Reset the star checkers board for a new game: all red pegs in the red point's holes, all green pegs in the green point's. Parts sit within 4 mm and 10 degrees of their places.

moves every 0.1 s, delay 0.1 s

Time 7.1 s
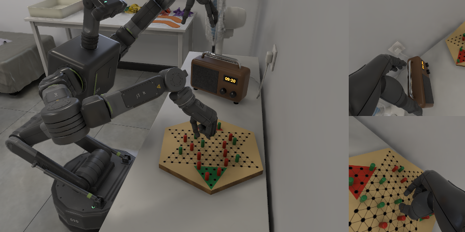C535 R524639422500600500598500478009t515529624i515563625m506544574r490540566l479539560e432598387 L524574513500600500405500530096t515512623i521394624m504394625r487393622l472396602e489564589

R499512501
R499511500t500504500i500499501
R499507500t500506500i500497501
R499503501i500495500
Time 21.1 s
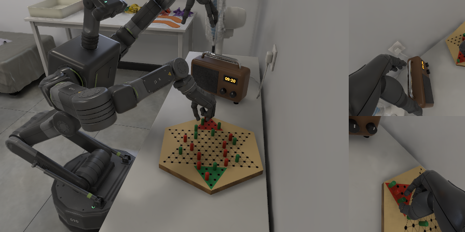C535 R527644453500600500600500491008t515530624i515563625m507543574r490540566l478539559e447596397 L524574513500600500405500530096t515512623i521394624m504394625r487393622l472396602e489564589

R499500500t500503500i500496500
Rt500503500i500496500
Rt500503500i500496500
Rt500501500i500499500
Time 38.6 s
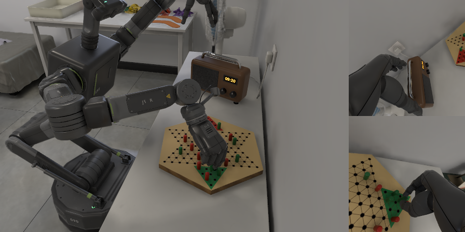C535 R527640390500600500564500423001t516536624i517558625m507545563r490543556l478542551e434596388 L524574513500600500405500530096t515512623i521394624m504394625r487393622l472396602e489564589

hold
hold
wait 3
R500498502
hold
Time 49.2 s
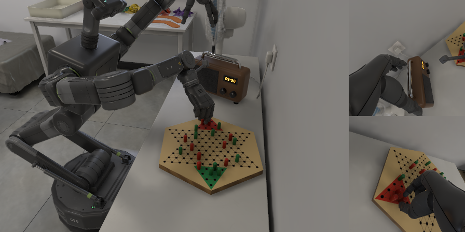C535 R527645453500600500564500423007t516531624i516561626m506545563r490543556l478542551e459590412 L524574514500600500405500530096t515512623i521394624m504394625r487393622l472396602e489564589

R497486497500499500500t499499500m500499505r500498506l500499504
R493483492500496500500m500498507r500499503l501497504
R487483483500492500500m500499506r500497504l501498504e481492481
R481488474500488500500m500500505r500498503l501499503e471496470
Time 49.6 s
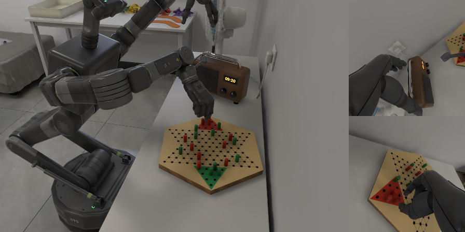C535 R525640451500600500567500426009t516530624i516564626m506544570r490541561l478539556e457589410 L524574514500600500405500530096t515512623i521394624m504394625r487393622l472396602e489564589

R476494467500485500500r500499503e463503463
R474497464500484500500r500500502l500500502
R475500465500484500500m500500501
R478501470500486500500r500501501
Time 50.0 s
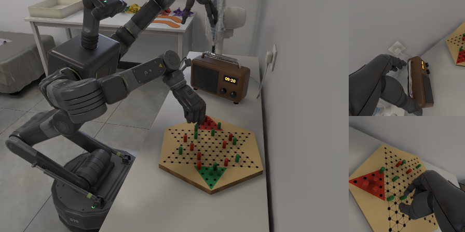C535 R515638437500600500581500442009t516530624i516564626m506544574r490540565l479539559e442589396 L524574513500600500405500530096t515512623i521394624m504394625r487393622l472396602e489564589

R483503478500489500500
R490504488500494500500
R496503496
R498501499500499500500
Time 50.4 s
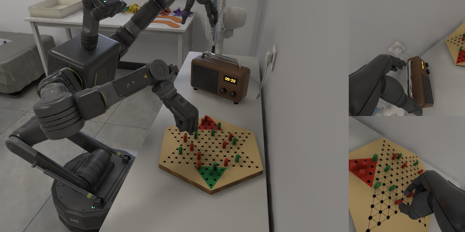C535 R510639429500600500588500453009t516530624i516564626m506544574r490540566l479539560e429594387 L524574513500600500405500530096t515512623i521394624m504394625r487393622l472396602e489564589

hold
R499499501500500500500
hold
R500501501
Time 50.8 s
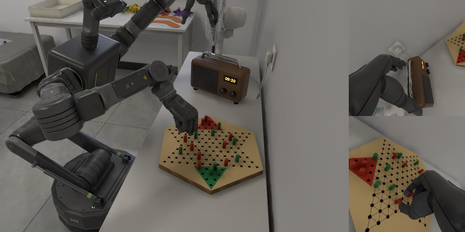C535 R509640429500600500589500454009t516530624i516564626m506544574r490540566l479539560e428594386 L524574513500600500405500530096t515512623i521394624m504394625r487393622l472396602e489564589

R500506501
R499510501
R499511501
R499508501t499505500i500494500e501501500
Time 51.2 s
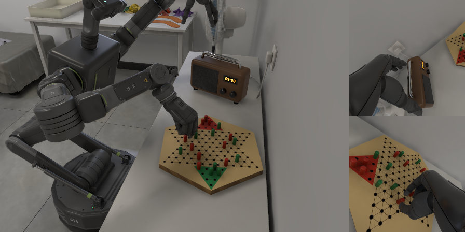C535 R510643429500600500589500454009t516530624i516564626m506544574r490540566l479539560e429596386 L524574513500600500405500530096t515512623i521394624m504394625r487393622l472396602e489564589

R499504501
Rt500505500i501493500
Rt500505500i501493500
Rt500502499i500496498
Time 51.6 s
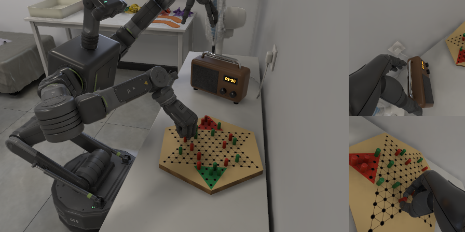C535 R509645429500600500589500454002t515534625i516559627m506544574r490540566l479539560e429596386 L524574513500600500405500530096t515512623i521394624m504394625r487393622l472396602e489564589

Rt501506498i501492497m500500499r500500499l500500499
R500499500t501511496i502489495m500500497r500500497l501500497
R500496500t502512496i502489496
R499492501t501513496i502488496m500500497r500500497l501501497
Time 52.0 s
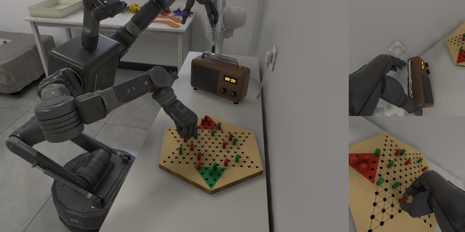C535 R510645429500600500589500454001t515535624i516557626m506544572r490540564l479539558e429596386 L524574513500600500405500530096t515512623i521394624m504394625r487393622l472396602e489564589

R499488501t501512496m500500497r500500497
R499484501m500500497l500500498
R499479501t502512497m500500497r500500497l500500498
R503478504500499500500
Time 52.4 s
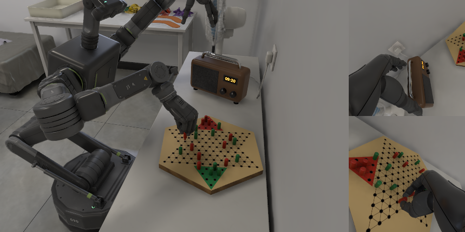C535 R510640429500600500589500454000t514535624i516557626m507544569r490540560l479540555e429594386 L524574513500600500405500530096t515512623i521394624m504394625r487393622l472396602e489564589

R508481509500497500500m500500497r500501497l500501498
R517487518500493500500
R528493527500489500500m500500497l500501498e526492517
R534500533500487500500m500500497r499501499
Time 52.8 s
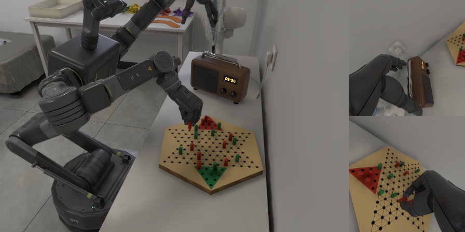C535 R515633434500600500592500460000t514535624i516557626m507544565r491541557l479541552e432591389 L524574513500600500405500530096t515512623i521394624m504394625r487393622l472396602e489564589

R534505534500487500500
R527511528500489499500
R517515518500493499500m500501499r500501499l500501499
R507516509
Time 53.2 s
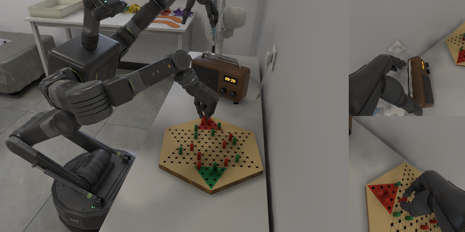C535 R528637446500600500597500476000t514535624i516557626m507544563r490542557l478541551e445591397 L524574514500600500405500530096t515512623i521394624m504394625r487393622l472396602e489564589

R502513503500499499500
R499508500
hold
R499500500
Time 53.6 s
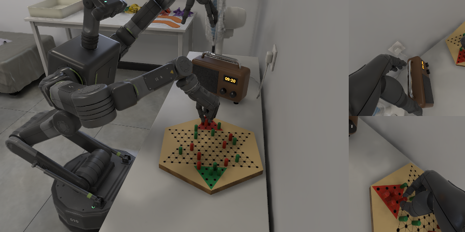C535 R529642448500600500598500478001t514535624i516557626m507545562r490543556l478542551e447594398 L524574513500600500405500530096t515512623i521394624m504394625r487393622l472396602e489564589

hold
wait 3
R499500500
R499501500
R499502501t503512496
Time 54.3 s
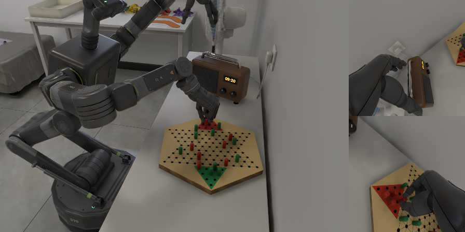C535 R530642448500600500598500478001t514535624i516557626m507545562r490543556l478542551e447594398 L524574513500600500405500530096t515512623i521394624m504394625r487393622l472396602e489564589

R499502501
hold
R499500500
hold
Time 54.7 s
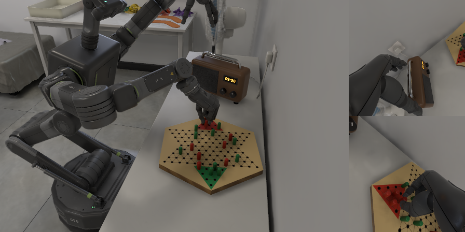C535 R529643448500600500598500478001t515536624i516557626m507545562r490543556l478542551e448595398 L524574513500600500405500530096t515512623i521394624m504394625r487393622l472396602e489564589

hold
R499502500e500500500
R499504500t502508497i502491497e501500501
R499504500t501503499i501497499e501500501
Rt500499500i500501500
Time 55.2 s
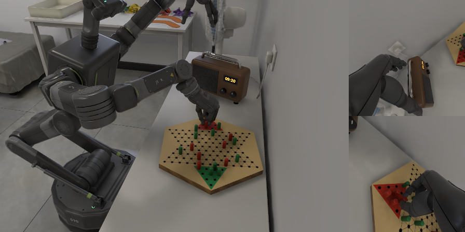C535 R530645448500600500598500478001t515535624i516557626m507545562r490543556l478542551e447595398 L524574513500600500405500530096t515512623i521394624m504394625r487393622l472396602e489564589

Rt500499500i499501500
Rt500498500i499502500
Rt500498500i499502500
Rt500495500i499506500m500500502r500499502l500499501
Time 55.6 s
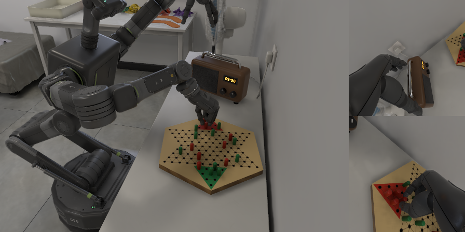C535 R529645448500600500598500478004t515533624i516559626m507545562r490543556l478542551e447595398 L524574513500600500405500530096t515512623i521394624m504394625r487393622l472396602e489564589

R499494500t500497500i500505499m500497504r500497503l501497503
R498489500i500503499m500499505r500498506l500499504
R496484499m500499507l501498504
R492483497m500500506r500500503l501499505
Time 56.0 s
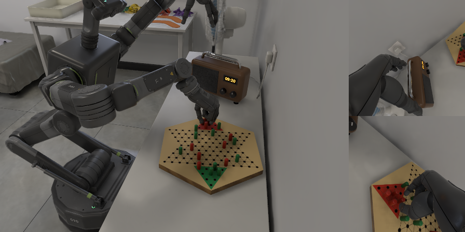C535 R529643448500600500598500478009t515530624i515564625m507544567r490540561l478540554e447594398 L524574513500600500405500530096t515512623i521394624m504394625r487393622l472396602e489564589

R487487495i500499500m499500505r500500502
R483492493r500500502l500500503
R482498492m500500502r500500502
R484501493r500500502
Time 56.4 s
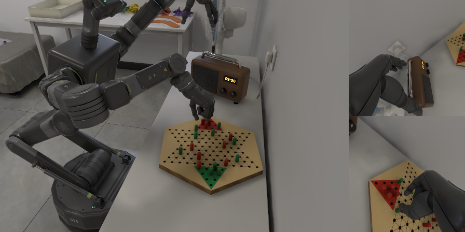C535 R524638445500600500598499478009t515529624i515564625m506543573r490540564l479539559e443593395 L524574513500600500405500530096t515512623i521394624m504394625r487393622l472396602e489564589

R489502496r500500502
R494502498
hold
hold
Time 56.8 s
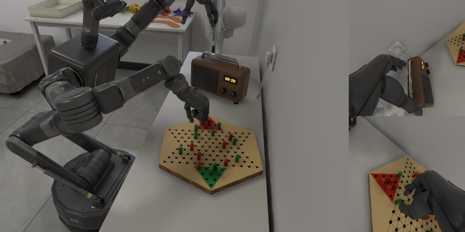C535 R520639443500600500598500478009t515529624i516564625m507543574r490540566l479539559e439593392 L524574513500600500405500530096t515512623i521394624m504394625r487393622l472396602e489564589

R499499501
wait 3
R499504500
R499510500
R499512500
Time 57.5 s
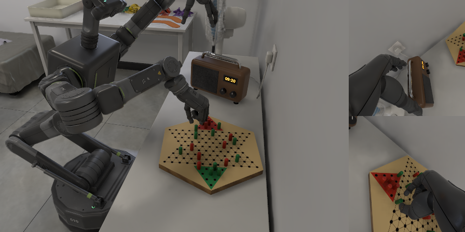C535 R520641443500600500598500478009t515529624i516564625m507543574r490540566l479539559e439594392 L524574513500600500405500530096t515512623i521394624m504394625r487393622l472396602e489564589

R499511500t500503500i500498500
R499506500t500505500i500496500
R499502501t500505500i500496500
Rt500505500i500496500e500496501
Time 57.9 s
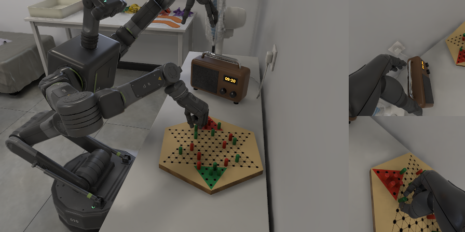C535 R520645443500600500598500478004t515533624i516561625m507543574r490540566l479539559e440596392 L524574513500600500405500530096t515512623i521394624m504394625r487393622l472396602e489564589

Rt500504500i501496500
R499499500t500501500i500499500
Rt501504498i501495498r500500499
R499496500t501509497i501491497m500500497r500500497l500500498
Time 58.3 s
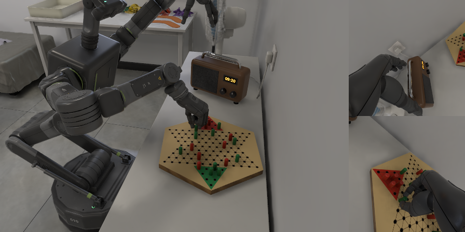C535 R520645443500600500598500478001t515535625i516559626m507543574r490540566l479539559e440595392 L524574513500600500405500530096t515512623i521394624m504394625r487393622l472396602e489564589

R499493500t501511496i502490496l501500497
R500490501m500500497r500500497
R499487501t501511497i502490497m500500497r500500497l501501497
R499482500i501490497m500500497r500500497
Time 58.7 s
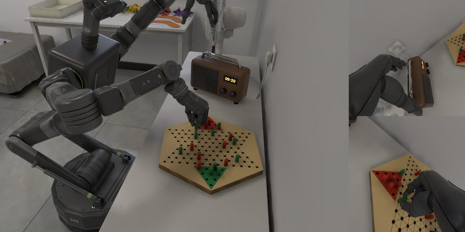C535 R520643443500600500598500478000t515536624i517558625m507543571r490540562l479539556e439594392 L524574513500600500405500530096t515512623i521394624m504394625r487393622l472396602e489564589

R499478498m500500497r500500497l500500498
R501478493m500500497r500501497l500500498
R502482484
R504490470m500500497r500501498l500501498
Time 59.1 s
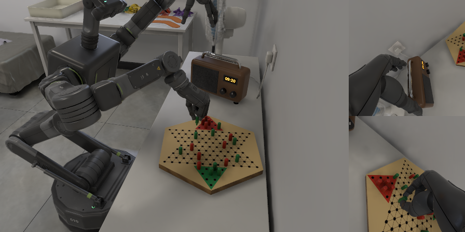C535 R520634441500600500598500478000t515536624i516558625m507544567r490540559l479540553e438592392 L524574513500600500405500530096t515512623i521394624m504394625r487393622l472396602e489564589

R507495458e485506489
R508499452e486507490
R508499450m500501498r499501499l500501499e486509490
R508499449500500500500e487509491
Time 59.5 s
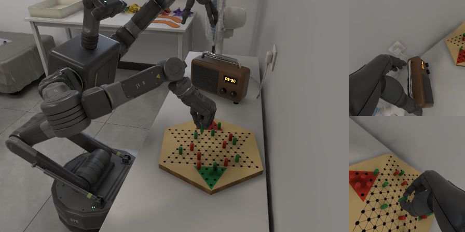C535 R523633424500600500598500478000t515536624i516558625m507544564r490541557l479541552e433594388 L524574513500600500405500530096t515512623i521394624m504394625r487393622l472396602e489564589

R508499448
R508499449r500502499
R508499449
R508498453
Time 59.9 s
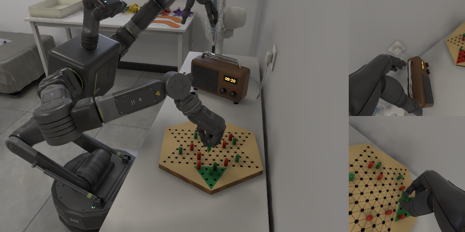C535 R527633401500600500598500478000t515536624i516558625m507545563r490543556l478542551e428597385 L524574513500600500405500530096t515512623i521394624m504394625r487393622l472396602e489564589

R507499459
R504504472
R502509484e501502500
R501513494
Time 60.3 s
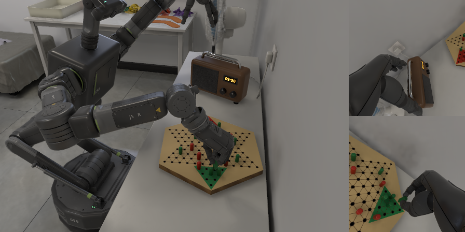C535 R530635386500600500598500478000t515536624i516558625m507545563r490543556l478542551e429600385 L524574513500600500405500530096t515512623i521394624m504394625r487393622l472396602e489564589

R500515499
R499515501
R499510501
R499504502
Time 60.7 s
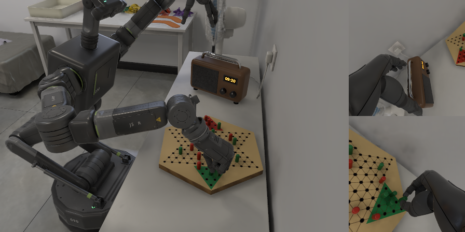C535 R530641385500600500598500478000t515536624i516558625m507545563r490543556l478542551e428602384 L524574513500600500405500530096t515512623i521394624m504394625r487393622l472396602e489564589

R499501502
hold
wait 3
R500498502
hold
